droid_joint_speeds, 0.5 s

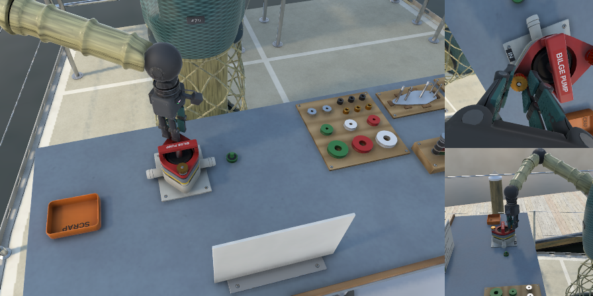R joints 116 39 66 118 105 75 -169, 628 -87 119, 0 0 -100, 88 -47 0, 25. Torso joints 598. Base. Camera 1305 -17 879, -62 6 -78, 10 100 0

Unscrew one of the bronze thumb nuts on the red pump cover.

[0.00, 0.00, 0.00, 0.00, 0.00, 0.00, 0.01, 0.67, 0.000, 0.000, 0.000, 0.000]
